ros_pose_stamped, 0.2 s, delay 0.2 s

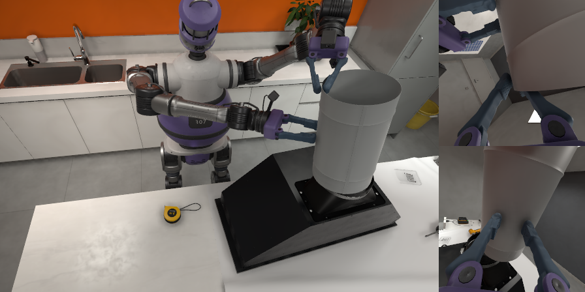R 641 232 533, 56 80 20, 81 -58 3, 40. L 621 219 664, 80 -34 -49, 50 83 25, 0. Camera 1070 -132 1034, -62 16 -76, 18 98 6
right_pose: {position: {x: 0.6411, y: 0.2321, z: 0.5325}, orientation: {x: -0.554, y: -0.301, z: -0.695, w: 0.346}}
right_gripper: {position: 0.0400}
left_pose: {position: {x: 0.6212, y: 0.2195, z: 0.6636}, orientation: {x: 0.293, y: 0.812, z: -0.027, w: 0.504}}
left_gripper: {position: 0.0004}

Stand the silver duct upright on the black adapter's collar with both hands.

right_pose: {position: {x: 0.6306, y: 0.2768, z: 0.5317}, orientation: {x: -0.563, y: -0.327, z: -0.658, w: 0.379}}
left_pose: {position: {x: 0.6180, y: 0.2640, z: 0.6660}, orientation: {x: 0.242, y: 0.836, z: -0.020, w: 0.492}}
